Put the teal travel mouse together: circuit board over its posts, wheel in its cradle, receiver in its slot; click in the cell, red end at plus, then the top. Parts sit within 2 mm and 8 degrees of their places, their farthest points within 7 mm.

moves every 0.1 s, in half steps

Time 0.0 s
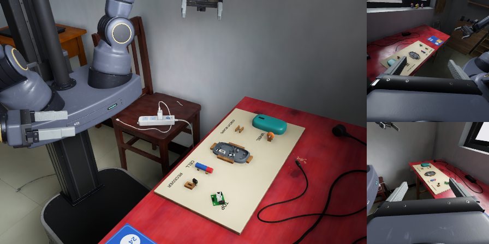C534 R429604410589521541545481413110e356523418 L511581529492535407401490504110e458513560

R498498501 L498498501
L500500500
L501504498
L509510493502500499500
L515516487504498499500
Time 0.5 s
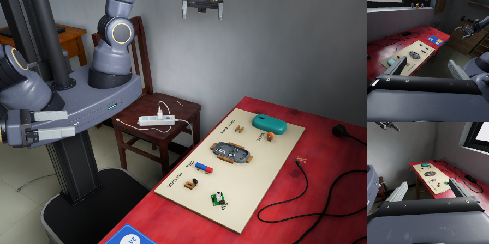C534 R429604410589521541545481413110e356523418 L512582528492536407401490504110e459514561

L521524479506498500500
L527532471506498500500
L532538466506496500500
L536542458508496500500
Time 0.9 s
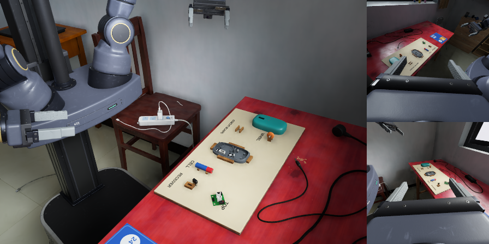C534 R429604410589521541545481413110e356523418 L518588523494540408401489502110e463516562

L542548451510494499500
L546552441512494499500
L545556433512492497500
L543556425512492497500
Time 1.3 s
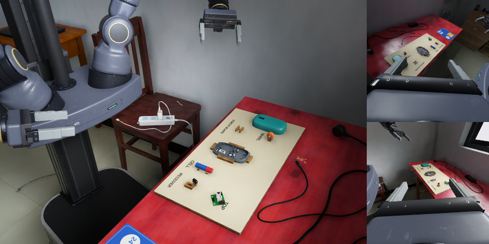C534 R429604410589521541545481413110e356523418 L528599510498547412401490497110e471520563

L541558418512492497500
L538558408513490496500e549528496
L535558398513488496500e552530491
L528552396513488494500e552532485
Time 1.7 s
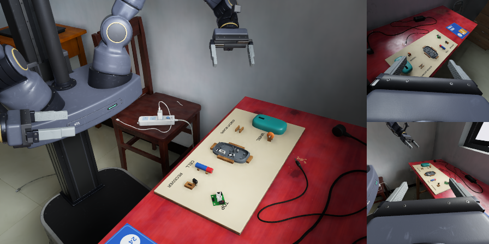C534 R429604410589521541545481413110e356523418 L536612491504554416401492490110e482526562

L520550390511486495500e554532476
L513548384511486495500e555536468
L504542384510484493500e553536460
L495538381510484493500e551540454
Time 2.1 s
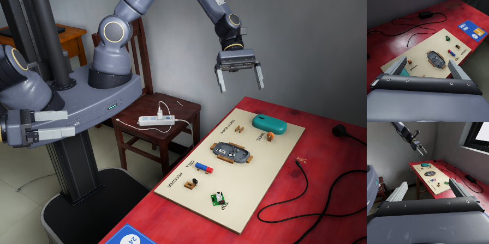C534 R429604410589521541545481413110e356523418 L540622467514560422402497480110e493533555

L484534386509484493500e548540449
L475528391509482493500e544540444
L465524393509482493500
L459516401507482494500
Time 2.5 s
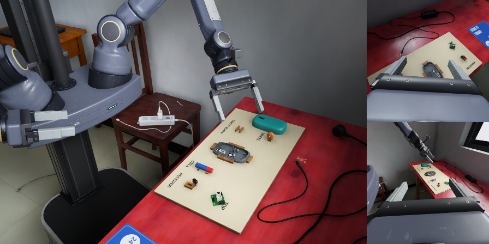C534 R429604410589521541545481413110e356523418 L535629444526565428405503469110e503541544

L451514410507482494500
L444510420505480495500e526544432
L441508432503478497500e522546433
L442506444504476499500e517544435
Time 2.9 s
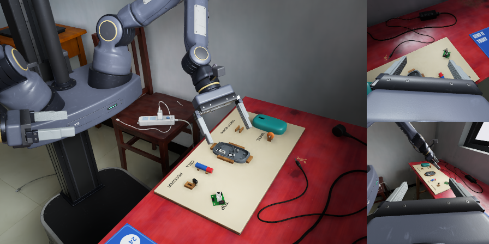C534 R429604410589521541545481413110e356523418 L524632426537567435411507456110e508549529

L441504454502474501500e510540435
L440504465501474504500e507540438
L444502479502474506500e505538445
L446502486502474508500e502538449
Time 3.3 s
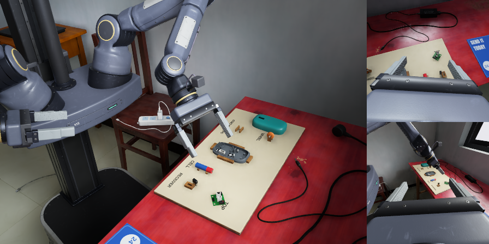C534 R429604410589521541545481413110e356523418 L512633418547569444420506440110e509558516

L448502494503472510500e499536452
L454504501503474510500e499534459
L458502506500476508500e498530465
L463502509500480508500e497526470
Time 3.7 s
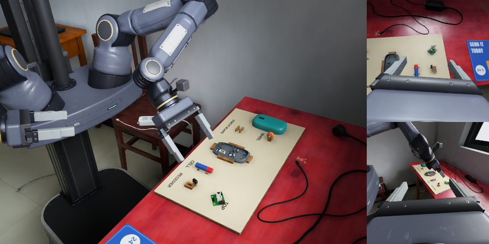C534 R429604410589521541545481413110e356523418 L502634417551573455433502426110e509564508

L467502509502482508500e497524474
L474500510504484505500e498522478
L479500508503488503500e496518480
L485500506501490504500e498512486
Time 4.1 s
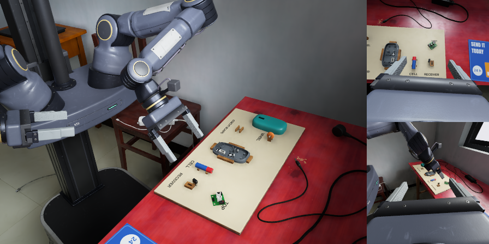C534 R429604410589521541545481413110e356523418 L496634419553576462442500419110e509569503

L491500507e498508492
L495498504
hold
L499498502
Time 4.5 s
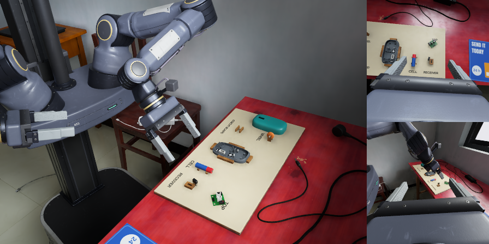C534 R429604410589521541545481413110e356523418 L495634419553577464444500417110e508569502

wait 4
L499498504
hold
hold
hold
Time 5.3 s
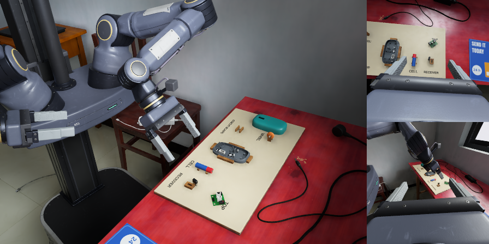C534 R429604410589521541545481413110e356523418 L495634420553577464443500418110e508569502

L503500497500494500460
L510502491499488498460
L516508483499482498460
L524512474497474497500
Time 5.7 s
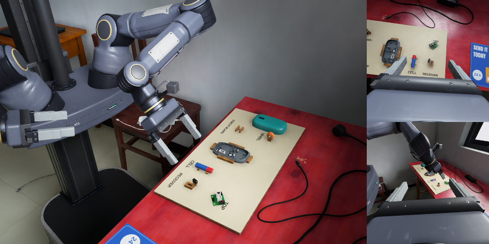C534 R429604410589521541545481413110e356523418 L497635418556576468450500413110e507571499

L529514469497468497500
L530516466499466496460
L530518466499464496460
L530516466499464496467
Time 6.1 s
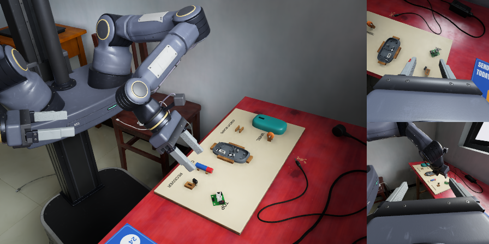C534 R429604409589521541545481413110e356523418 L503639410564575482472500404053e501575488

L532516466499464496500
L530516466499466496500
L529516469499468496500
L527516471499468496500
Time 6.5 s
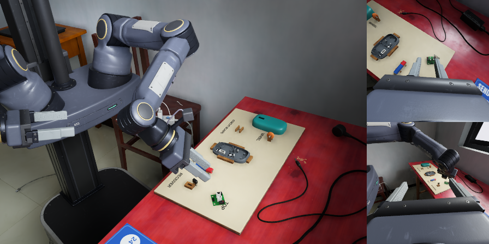C534 R429604409589521541545481413110e356523418 L510643403568573499498501400034e492582477

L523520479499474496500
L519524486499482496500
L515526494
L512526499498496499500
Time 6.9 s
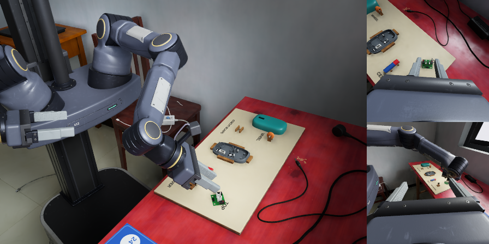C534 R429604409589521541545481413110e356523418 L514648399569572509512501401034e485588470

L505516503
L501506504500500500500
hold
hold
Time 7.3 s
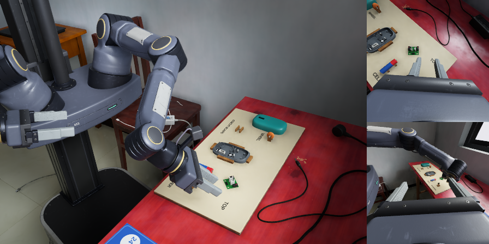C534 R429604409589521541545481413110e356523418 L515651399569572509512500401034e485590470

hold
hold
L508498512500498500500
L516498527500496500500
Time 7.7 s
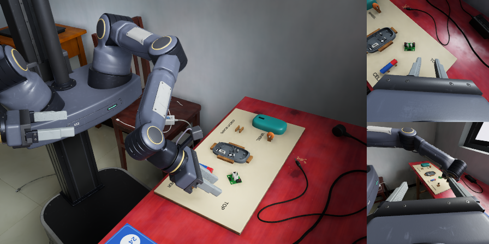C534 R429604409589521541545481413110e356523418 L515650400569572509513500401034e485589470

L529500544498494501500
L537500558498492501500
L543500565500490500500e548496543
L540500561500490500500e544502544
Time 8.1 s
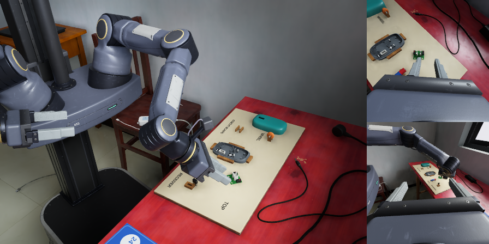C534 R429604410589521541545481413110e356523418 L522651410569572513518500402034e494588478

L533500549500492500500e533502534
L523498535e521498521
L511498518e509498508
hold
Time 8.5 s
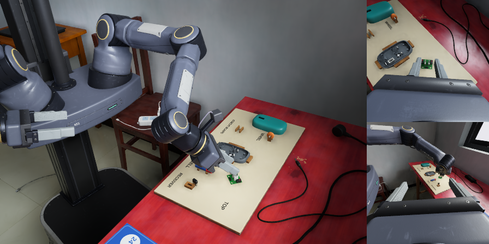C534 R429604410589521541545481413110e356523418 L528651418568572515522500402034e499587483

hold
hold
L501504504
L505512505
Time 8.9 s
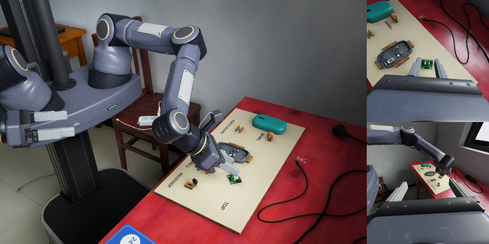C534 R429604409589521541545481413110e356523418 L528652418568572515522500402034e499587483

L510522505
L512526505
L509524504
L505516503
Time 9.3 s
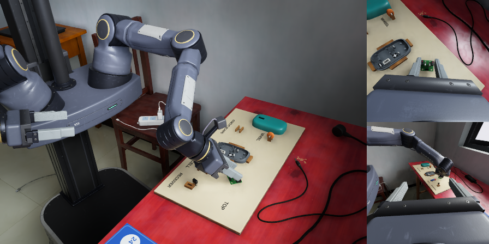C534 R429604410589521541545481413110e356523418 L530657418568572515522500402034e500590483

L503508503
hold
hold
L499498502500500500475
hold
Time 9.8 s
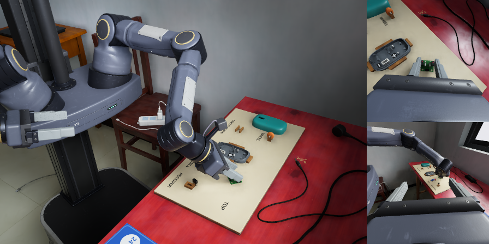C534 R429604410589521541545481413110e356523418 L530658418568572515522500402034e500591483

hold
hold
hold
hold
L501496502
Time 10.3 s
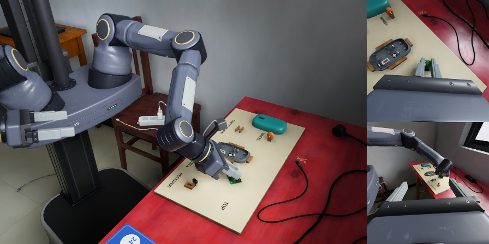C534 R429604410589521541545481413110e356523418 L530658418568572515522500402015e500591483

L501484502
L501470502
L500462506500504500500
L501462512500510500500
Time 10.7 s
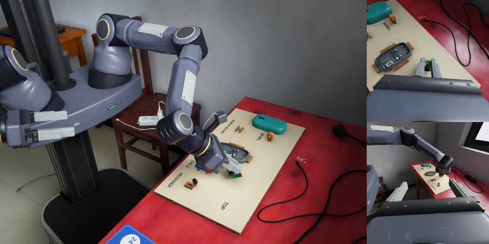C534 R429604409589521541545481413110e356523418 L530652419569571514520500402015e500588485

L506474521500520500500
L510488528500528500500
L512498536500534500500
L512498536501536502500
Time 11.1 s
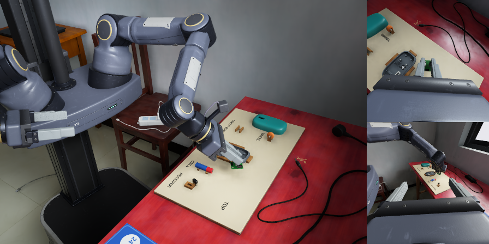C534 R429604410589521541545481413110e356523418 L532649425570571499499500400015e507582495

L511498538501538502500
L511498538500538500500
L509500539500538500500
L509500539500538500500
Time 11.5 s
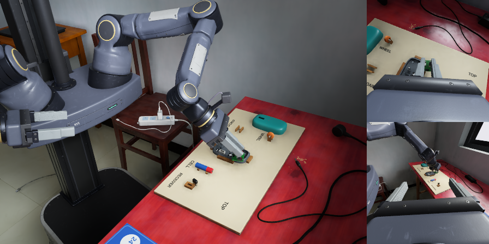C534 R429604410589521541545481413110e356523418 L535649432567572480471500404015e514577511

L509498539500538500500
L508498535500536500500e514486579
L505502532501532502500
L503506526501524502500
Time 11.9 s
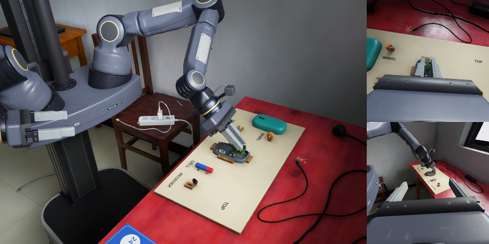C534 R429604410589521541545481413110e356523418 L536650439560572465449500414015e517573527

L502514516500514500500
L502520508500508500500
L501514502
R499500502
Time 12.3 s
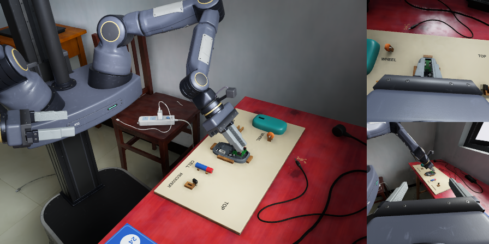C534 R429604410589521541545481413110e356523418 L537653440557572461444500417015e518574531

hold
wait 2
L498502501
L498506501
L501508502
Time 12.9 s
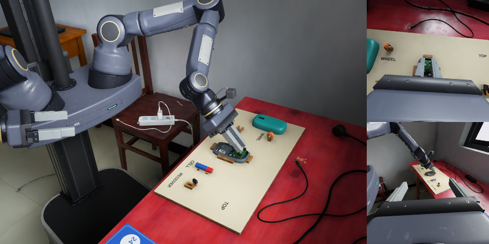C534 R429604410589521541545481413110e356523418 L536654440558572462444500417015e518575531

L501508502
L499508502
L499508502
hold
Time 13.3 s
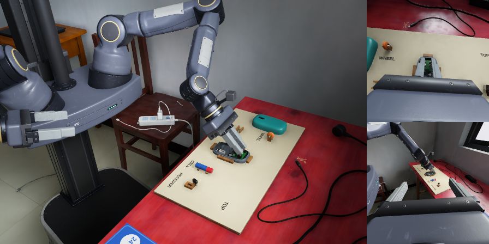C534 R429604410589521541545481413110e356523418 L537655440558572461444500417015e518576531

L499504502
hold
L500498500500500500500
L499498502
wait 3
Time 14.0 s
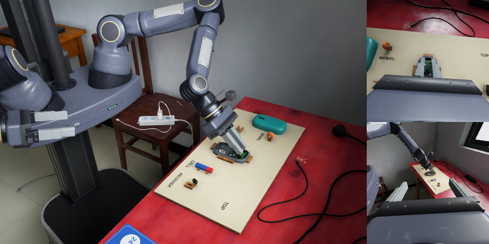C534 R429604410589521541545481413110e356523418 L537655441558572461444500417015e518576531

hold
L500498500500500500510
L500500500500500500508
hold
hold
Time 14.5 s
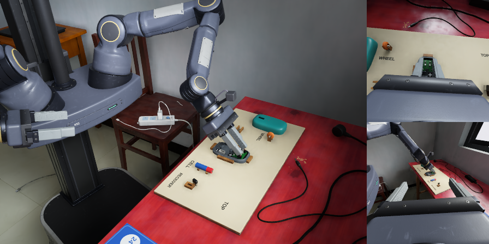C534 R429604410589521541545481413110e356523418 L537655440558572461444500417023e518576531

L499498502
L499488502
L501474504500500500503
L512466513
L529470527
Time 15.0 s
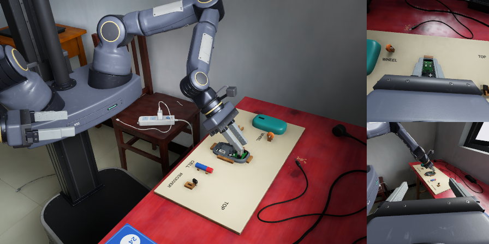C534 R429604410589521541545481413110e356523418 L538652441558572461444500417026e517573532

L551478546500498500500
L570488561
L578494569
L578494569e492488560
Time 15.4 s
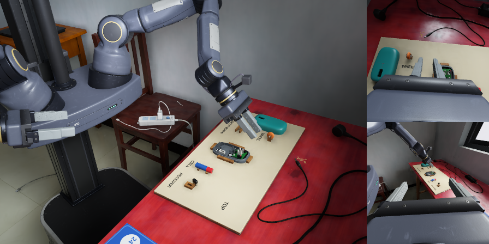C534 R429604410589521541545481413110e356523418 L551649453558572462445500416026e516568543

L562496557e493492548
L542496538e495496526
L525496522
L509498510
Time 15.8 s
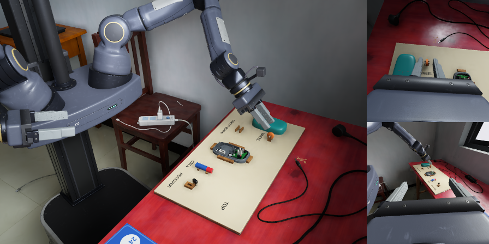C534 R429604410589521541545481413110e356523418 L561648461558572462445500416026e515566551

hold
hold
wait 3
L498498499
hold
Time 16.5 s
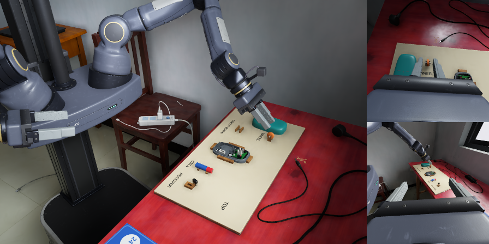C534 R429604410589521541545481413110e356523418 L561648461558572462445500416026e515567551

hold
L498500501
L503512497
L509524493
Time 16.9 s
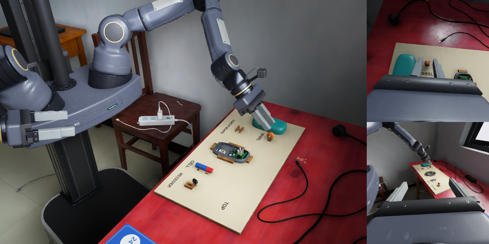C534 R429604410589521541545481413110e356523418 L562650461558572462445500416026e515567550

L510530493
L509526495
L504516499
hold
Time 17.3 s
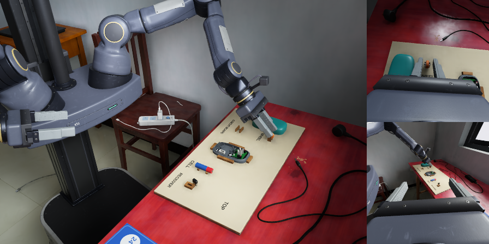C534 R429604410589521541545481413110e356523418 L563655460558572462445500416026e517572548

hold
L498498501500498500474
hold
L500498500500500500500
hold
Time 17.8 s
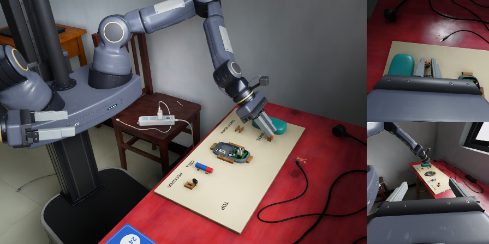C534 R429604410589521541545481413110e356523418 L563655460558572462446500416008e517572548

hold
hold
L498496501
L498484501
L496470499
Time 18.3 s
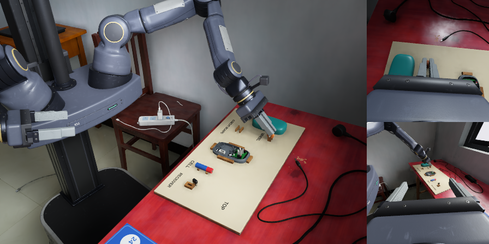C534 R429604410589521541545481413110e356523418 L563654460558572462445500416006e517571548

L488460493
L474458482
L453470466
L432486453
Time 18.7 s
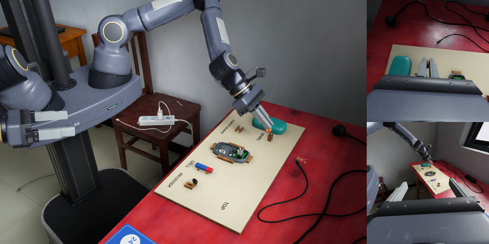C534 R429604410589521541545481413110e356523418 L558646456558572462445500416006e515566546

L419496444500502500500e506510457
L416496441e506514448
L424500447
L437504456
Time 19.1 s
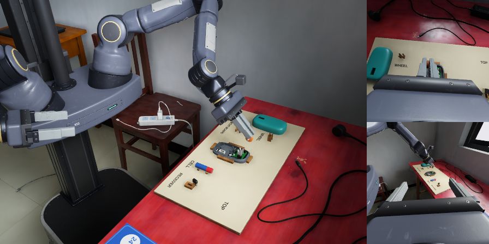C534 R429604410589521541545481413110e356523418 L542646444558572462445500417006e516568536

L461514474
L480518487
L493514498
hold
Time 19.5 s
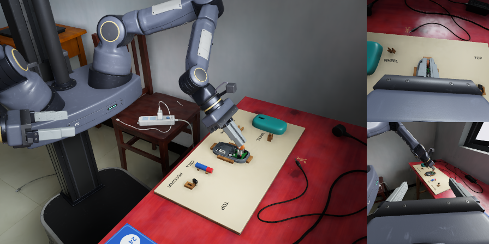C534 R429604410589521541545481413110e356523418 L536649440558572462445500417006e517571531

hold
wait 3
L502498501
hold
hold
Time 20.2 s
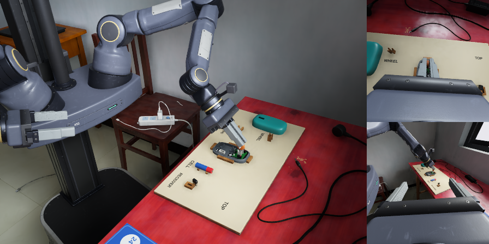C534 R429604410589521541545481413110e356523418 L537649440558572462445500417006e517571531

L499498502
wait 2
L498502501
L498506501
L499510502
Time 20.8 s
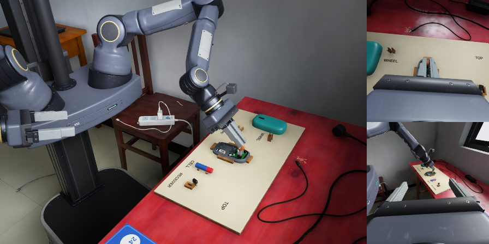C534 R429604410589521541545481413110e356523418 L537650440558572462445500417006e517571531

L499510502
L499510502
L498510501
L498510501
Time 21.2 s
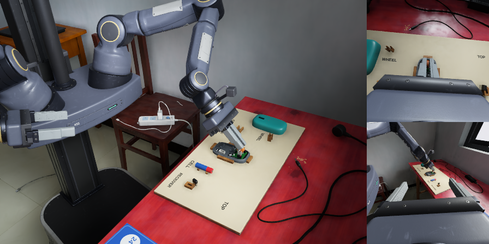C534 R429604410589521541545481413110e356523418 L537652440558572462445500417006e517573530

L501508502
L501504502
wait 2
L498500501500500500510
L498500501500500500507
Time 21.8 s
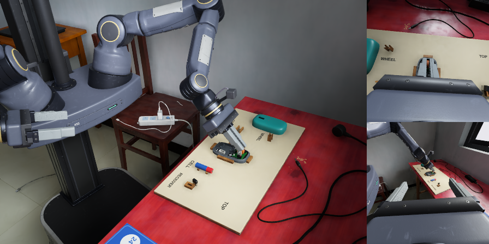C534 R429604410589521541545481413110e356523418 L537654440558572462445500417006e517574530

hold
hold
hold
hold
L498490501
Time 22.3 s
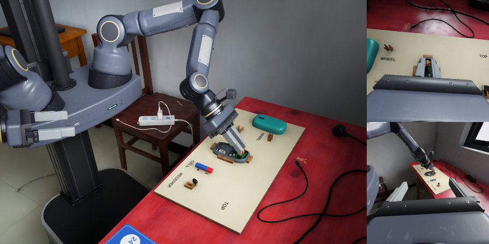C534 R429604410589521541545481413110e356523418 L537654440558572462445500417013e517574530

L498478501
L490470495500502500509
L477470486500506500500
L456476471500508500500
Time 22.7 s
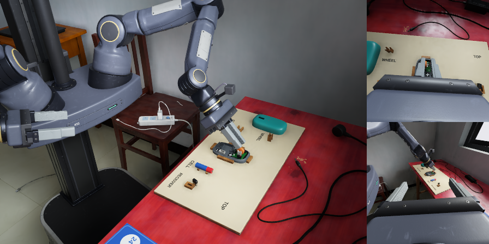C534 R429604410589521541545481413110e356523418 L535649439557572461443500418017e516570529

L436486458500512500500e496504464
L424496447500514500500
L416500441500516500500
L416500439500516500500
